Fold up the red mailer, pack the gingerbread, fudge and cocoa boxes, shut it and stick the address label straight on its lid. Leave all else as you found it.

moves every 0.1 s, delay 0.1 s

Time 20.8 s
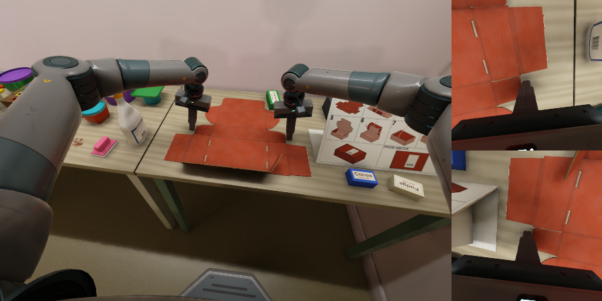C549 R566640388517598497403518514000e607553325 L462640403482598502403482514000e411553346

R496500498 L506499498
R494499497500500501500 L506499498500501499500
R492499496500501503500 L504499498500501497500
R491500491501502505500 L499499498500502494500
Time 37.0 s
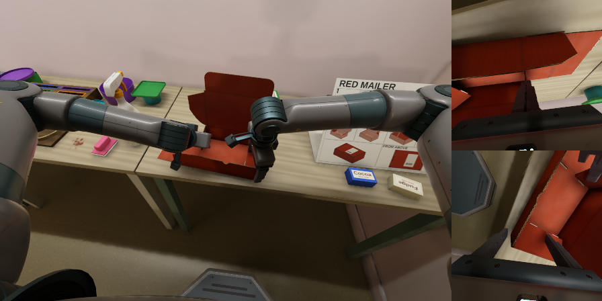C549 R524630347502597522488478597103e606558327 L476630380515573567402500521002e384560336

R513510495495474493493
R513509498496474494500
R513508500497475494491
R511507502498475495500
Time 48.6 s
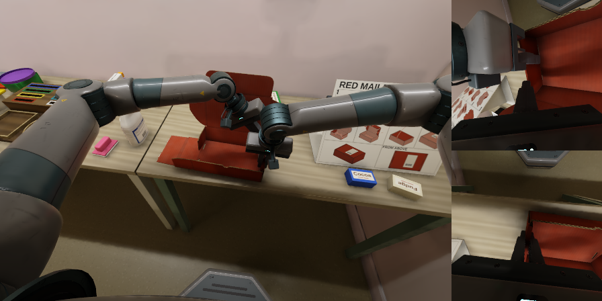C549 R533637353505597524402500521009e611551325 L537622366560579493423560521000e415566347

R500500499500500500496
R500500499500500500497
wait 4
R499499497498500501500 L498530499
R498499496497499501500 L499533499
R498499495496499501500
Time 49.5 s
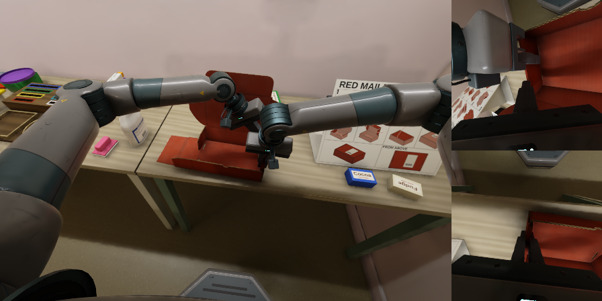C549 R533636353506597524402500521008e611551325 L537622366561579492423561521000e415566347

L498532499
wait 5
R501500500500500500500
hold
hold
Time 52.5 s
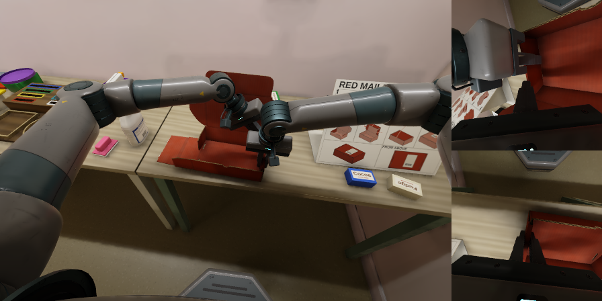C549 R533637354505598521402500520012e611551326 L537622367561579492424561521000e415567348

hold
R502500498 L497516499
R503499496 L497504499
R502499496 L498506499
L498511499
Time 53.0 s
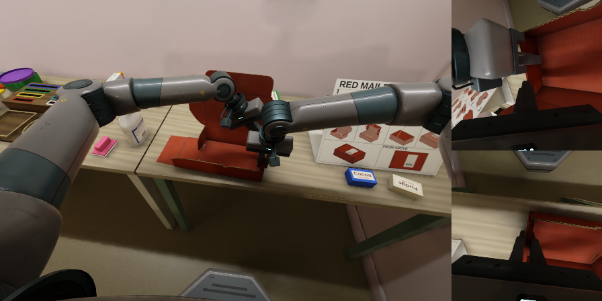C549 R533637353504598521402500520013e611551325 L537622366560579492423560521000e415566347

R501500496 L498518499
R500501497 L498524499
R500502498 L498528499
R501503499 L498531499
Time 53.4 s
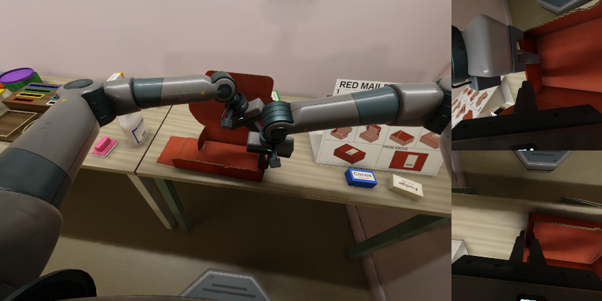C549 R533637352505598521402500520012e611551325 L537622366560580493423560521000e415566347

R501503500 L498530499
L498529499
L498528499
hold
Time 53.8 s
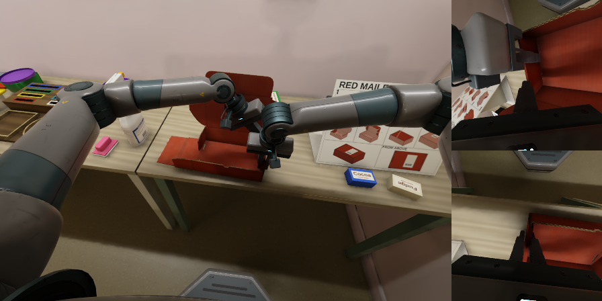C549 R533637352505598521402500520012e611551325 L537622367561579493424561521000e415567348

R501501501
hold
hold
R502502501 L498532499
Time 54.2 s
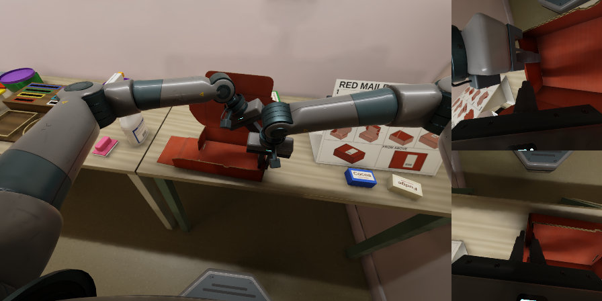C549 R533637352505598520402500520012e611551325 L537622366561579493424561521000e415567347

L498535499
R502503501
L498534499
R503504501
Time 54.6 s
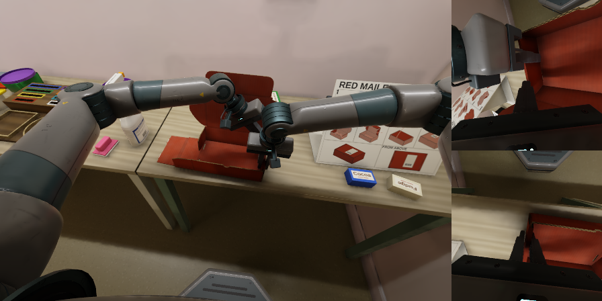C549 R533637352505598521402500520013e612552325 L537622367562578493424562521000e415568348

hold
hold
hold
hold
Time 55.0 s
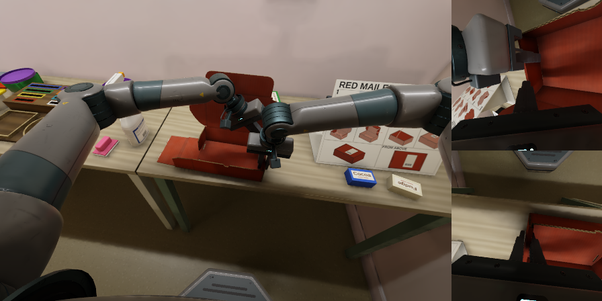C549 R533638352505598521402500520013e612552325 L537622367562578493424562521000e415568348

hold
R503502501500501500487 L499513497
L499493495501499507500
R503501501 L493479494e501472504
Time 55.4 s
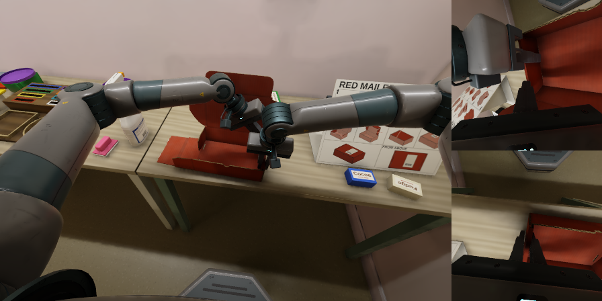C549 R533637352504598521402500520009e612552325 L537622366561579493424561521000e415568347

L484468494502500505500e490470501
L462467494503500505500e472471495
R500501498500500500500 L445475495505499507500e461475490
R502501499 L432488490507498511500e454473486
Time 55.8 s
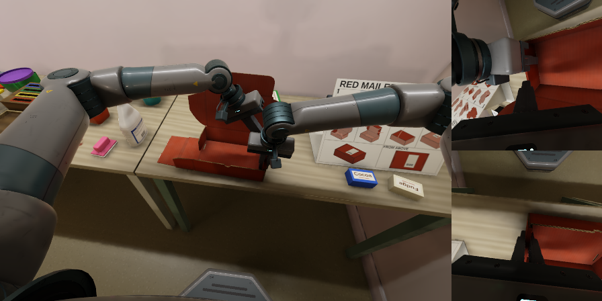C549 R533637351504598521402500521008e611551323 L530614364556583495420556521000e411559346

R506501503 L427499482510498515500
R515501509 L426503477511498518500
R524501515 L427504475512497519500
R528501517500501500500 L428503476512497519500
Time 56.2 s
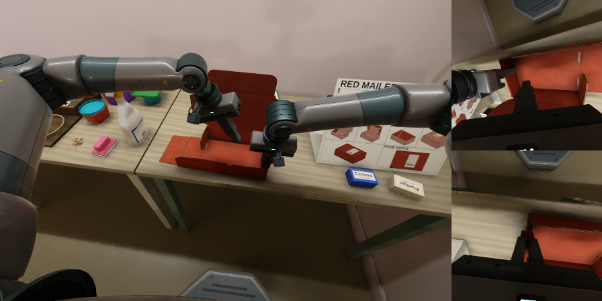C549 R535637352504598521402500520008e614551322 L510612360545589504413542524000e396550341

R527501517 L430504478511497518500
R526501517 L435509482509498517500e474485484
R524501516 L443517487507498516500e480492488
R522503514 L458531498502498514500
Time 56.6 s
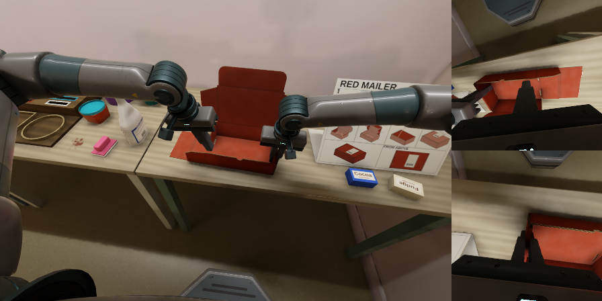C549 R545637359504598521402500521008e620550319 L484614352524595519405519525000e385544335

R518504511 L473543508497498511500
R510508506 L484547518494499508500
R502511500 L490541526494499505500
L494523536496500500500
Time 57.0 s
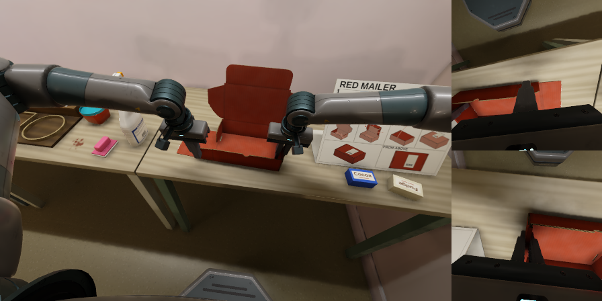C549 R550637363504598521402500521008e623550316 L475626354513598518403508523000e383547334

R498510497 L501507544498501495500
L518496543499502491500
R499509498500500500500 L537493535499502490500
L550494522499502490500e529506516
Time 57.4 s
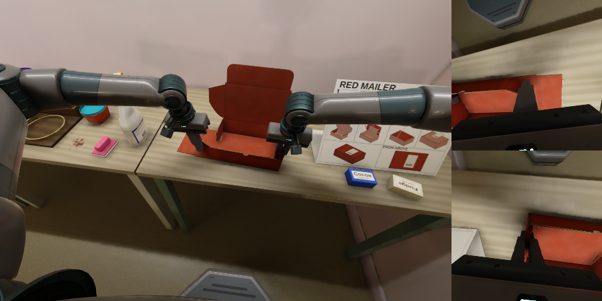C549 R550637363505598520403500523008e623551317 L477631369517598513404514524000e384551335

L554495509499501490500e528507515
L549497492499501490500e520509510
R499509497 L540499478499501490500e511512505
L525500470498501492500e501511500
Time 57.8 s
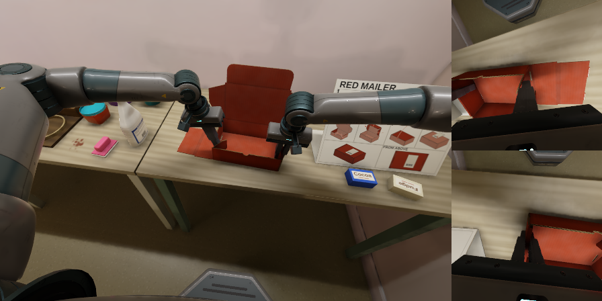C549 R550638363505598520402500522008e622551317 L493630371528595511406525525000e393554340

L510501474e494507497
L491500501498500502500e497497499
L475499527499499508500
L460498534499498512500
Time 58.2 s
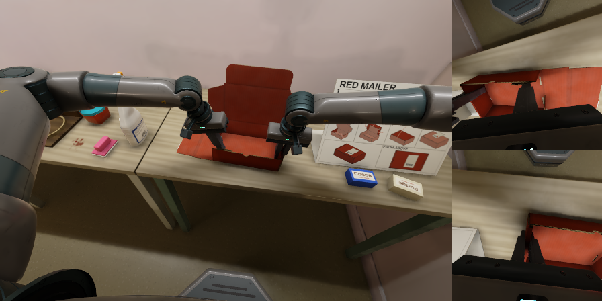C549 R550637362505598520402500521008e622550317 L495630366531595509407528525000e393555340

L450499523499498513500
L445501506497499512500
L443503497496499511500
L442505507493499512500
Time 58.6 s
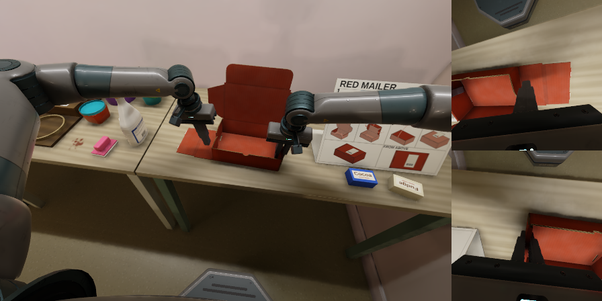C549 R550637362505598520402500521008e622550317 L479629373518598507404516523000e390551338

L441507522491499512500e494496497
L439510532493499512500e496498498
L439514531496500510500e493500497
L449513522500500507500
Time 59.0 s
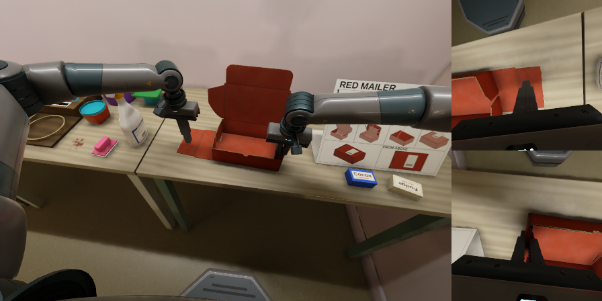C549 R550638362505598520402500522008e622551317 L460633380505600499402505521000e386550336

L463510513
L480505506502500503500
hold
hold
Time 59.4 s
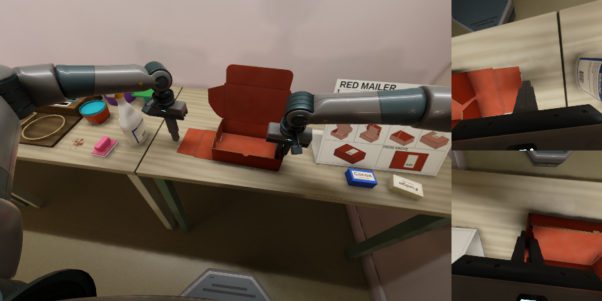C549 R550637362505598520402500522008e623551317 L448636384501600500402501522000e382551334

hold
L501500500500500500500
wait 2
L502509502
L504517504
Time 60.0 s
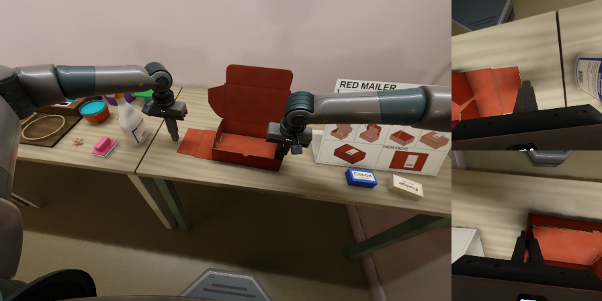C549 R550637362505598520402500521008e623551317 L448636384500600500402500522000e382551334

L504519503
L504514500
L505505498
L508499497
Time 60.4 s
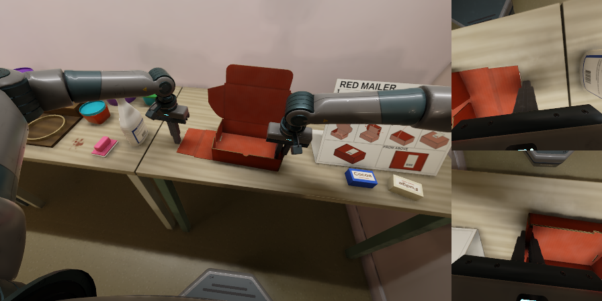C549 R550637362505598520402500521008e623551317 L449641385500600500402500522000e384553335

L510497497
L510492497500500498500
L509481497499500496500
L510471497498501492500
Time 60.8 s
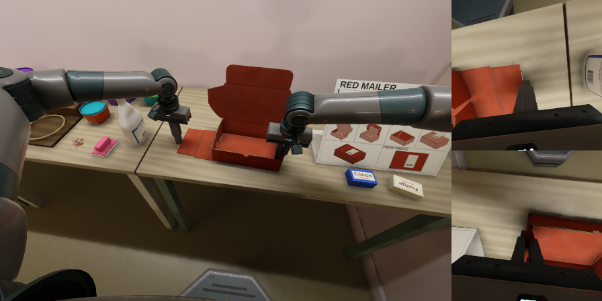C549 R550637362505598520402501521008e623550317 L450641385499600500402499521000e385553335

L514468496497501488500
L519472495496501483500
L525482494495500480500
L529491493495500478500
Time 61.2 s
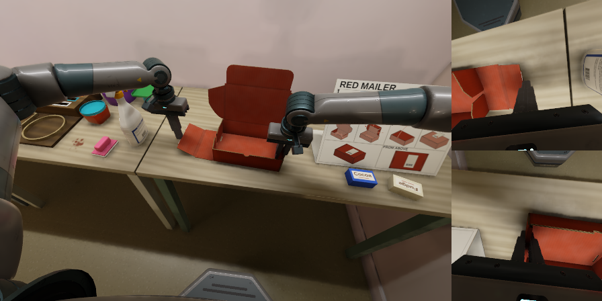C549 R550638362505598520402501521008e623551317 L453632384510599498403510522000e381551333

L532501492495500479500e494518495
L534509491496500482500e497519497
L529506493498500488500e501511500
L525499494500500493500e505507503
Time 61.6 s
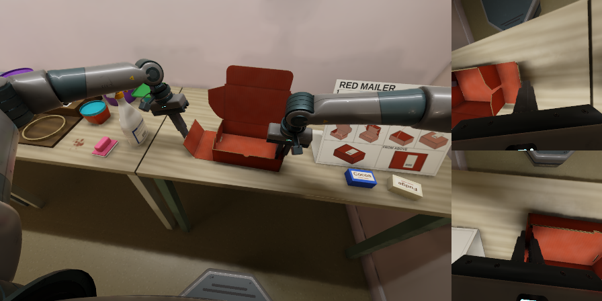C549 R550638362505598520402501521008e623551317 L462631382532595493408532521000e378556331

L522484495503500498500e505494504
L521474496505500502510
L523470496507500502506
L527471496508500501500
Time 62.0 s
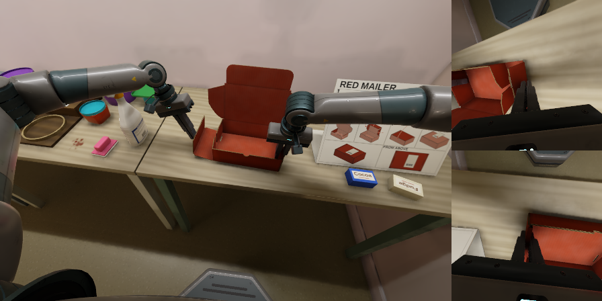C549 R550637362505598520402501521008e623550317 L469627381536593495409536521010e379555332

L530476495508500499500
L532481496506500498510
L534488496505500497500
L535494497504501496523
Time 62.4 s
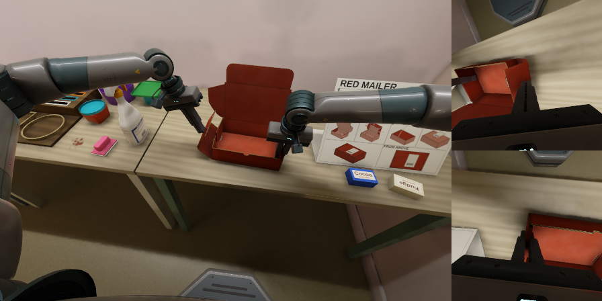C549 R550637362505598520402501522008e623550317 L478619379535593503409534524002e382550334

L533502496504501496500
L529508496504501496514
L523514494503500498500
L517517492502499502507e515504508
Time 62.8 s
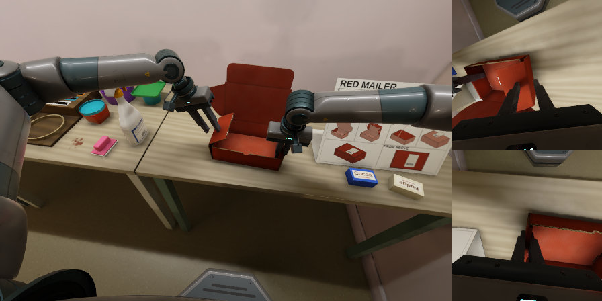C549 R550637362505598520403501522008e622550317 L489618378539592506411536527039e386551336

L510520492503498510500e524494513
L506521492504497517500e536489518
R499506499 L502523494505496523500e543487520
R499504499501500500520 L499524497505496525496
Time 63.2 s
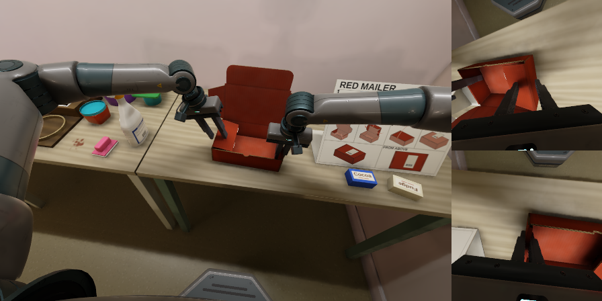C549 R550638362505598520402501521008e623551317 L493625376532594510408529526046e393551340

R499497500 L495525496505496522500
R499490500 L491525495506496518478
R498481498 L486520492506498511500
R498477495 L485515490506499505490
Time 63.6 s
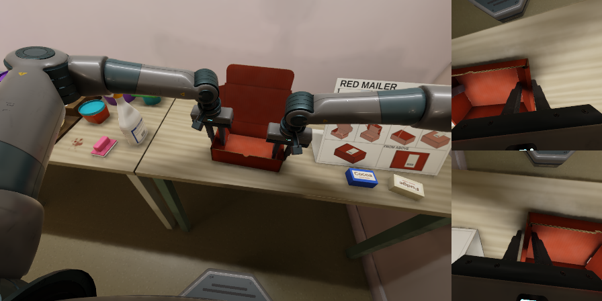C549 R549638362505598520402501521028e622550316 L492631375510598516403506523028e405547345

R497464493e502478498 L489507493503500501489
R495448493500500501500e501469497 L495502497500500499500
R488439497499500503497e498464498 L499502501
R479442504499499507500
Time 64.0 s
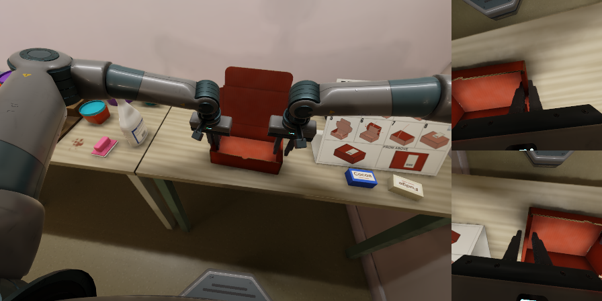C549 R549627360505598521402500521028e623544316 L489635373504598521402500522009e405549345

R465461520498499512493
R452482534498498517484
R444496542498497519500
R442500544499497520497
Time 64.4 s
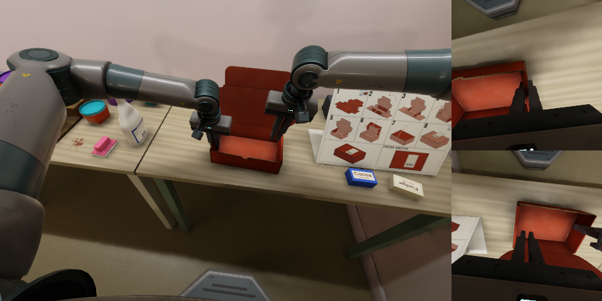C549 R539612365493598519403489520009e620538317 L489635373505598521402500522009e405548345

R442500540499497520500
R442502535500498519495
R441505529501498519500e473527516
R439508525502499518500
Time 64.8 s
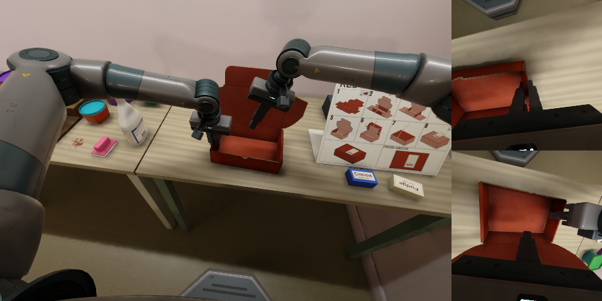C549 R520612379472595516407469517000e612546323 L489635373505598521402500522009e405548344

R438510521503499518500
R439510519503499517500
R452509514503499514500
R466507510502499510500
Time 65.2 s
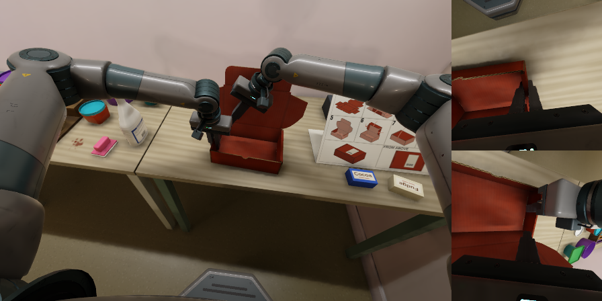C549 R500615386453587517414451515000e603555328 L489635373505598521402500522009e405548344

R481504505502500506500
hold
hold
hold
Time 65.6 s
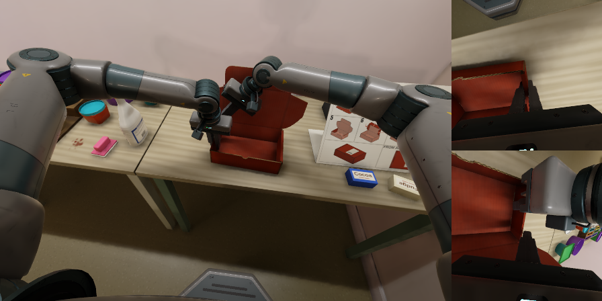C549 R492617389446582518419443514000e599560329 L489635373505598521402500522009e405548344

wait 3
R500499498
R500498497
hold
hold
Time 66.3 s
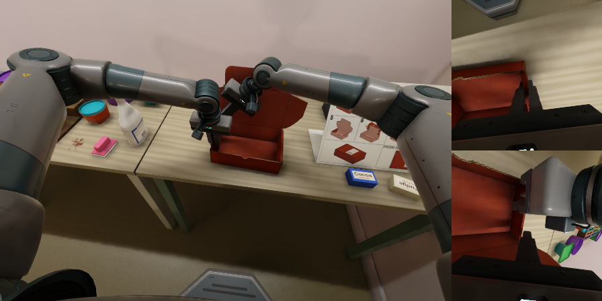C549 R491617389446582519419443514000e599560329 L489635373505598521402500522009e405548344

hold
R500508499
R499515498 L499503499
R499519498
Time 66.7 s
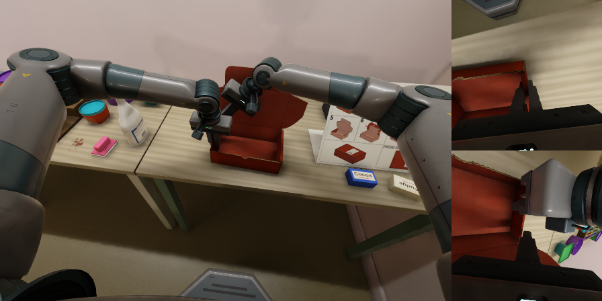C549 R491617389446582519419443514000e599560329 L489635373505598521402500522009e405548345

R499517498
R500516498
R500521498
R500525498
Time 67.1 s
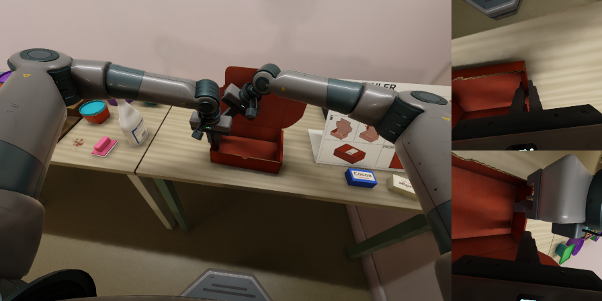C549 R491620389445581519420442513000e599563329 L489635373505598521402500522009e405549345

R500529497
R500531497498499498500 L499501499500500500496
R500533497 L500501499500500500497
R500531497
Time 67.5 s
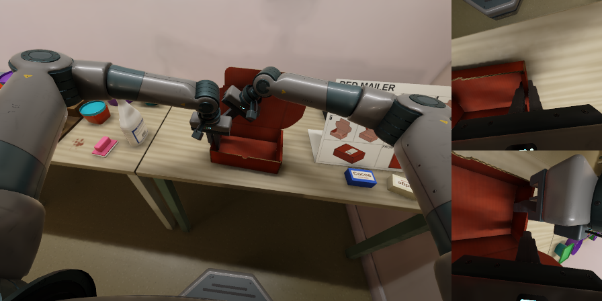C549 R491622390443580520421440513000e599565329 L489636374505598521402500522009e405549346

R500529497
hold
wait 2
R502505492 L500500499
R505483487498500495500 L500499500
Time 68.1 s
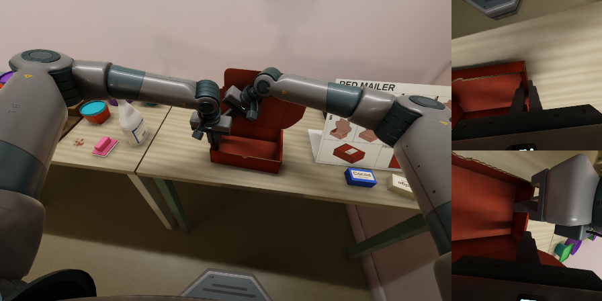C549 R491622390442579520421440513000e599565329 L489636374504598521402500522009e405549346

R515466477498500493500e513465498
R528456467499500491500 L498498502
R543460462500500489500 L499495499
R554476458500500487500 L500492497
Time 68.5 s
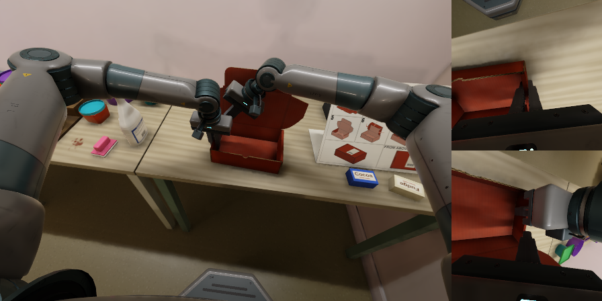C549 R495614383447583519418445514000e604557327 L489635373505598521402500522009e405548344

R558486458499499486500 L501491498
R558489459499499486500 L502492497
R557488460499500487500 L502493495500499500500
R556487462500500487510 L503494492
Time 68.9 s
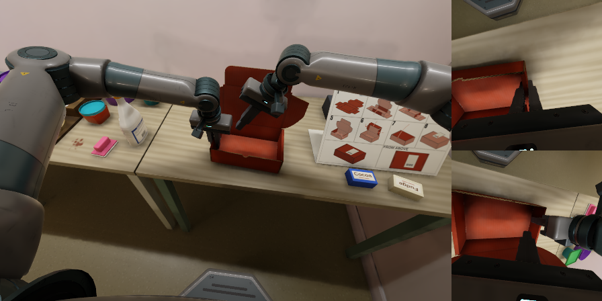C549 R512608370460590519411457514000e616547321 L489633373504598520402500522009e405547344

R557487464500500488507e534479473 L505496489500498500500
R558488467500500489510e535480470 L506498487
R561489471501500490500 L506499487500498499500
R562491474501500491514 L506499487501498499500
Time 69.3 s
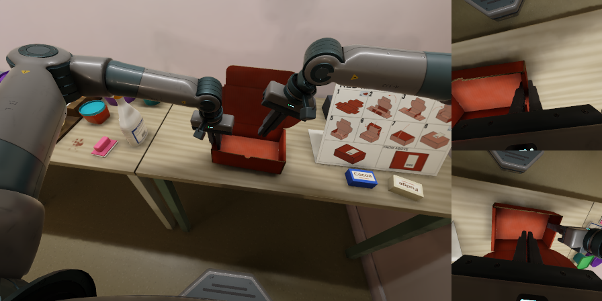C549 R531604359472594520406469514006e627540312 L491632370504598520402499520009e406547345

R563492476501500491500 L506499487
R563492478501500492510 L506499487500498500500
R563492478501500492500e533494458 L505499488500498500500
R560493478501500492510 L505498488
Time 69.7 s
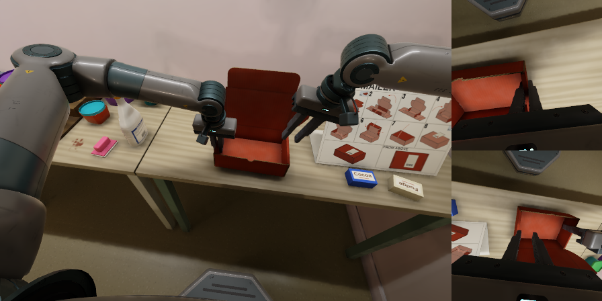C549 R549601352480596521404477513030e640537299 L492632366504598521402500518009e408547345

R548494482501500493500 L504498490
R533496487 L503499493500499499500
R518497493500500497500
L500500498
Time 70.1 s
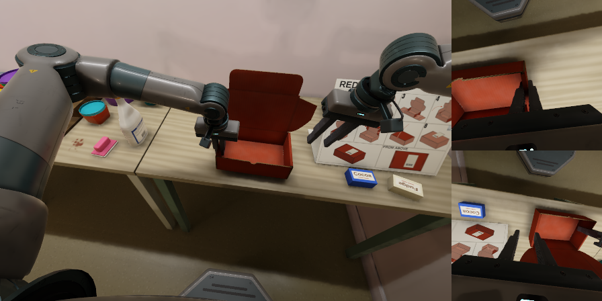C549 R568599345488597523402485513040e649536286 L494632363503598521401499517009e409547346

hold
hold
hold
hold
hold
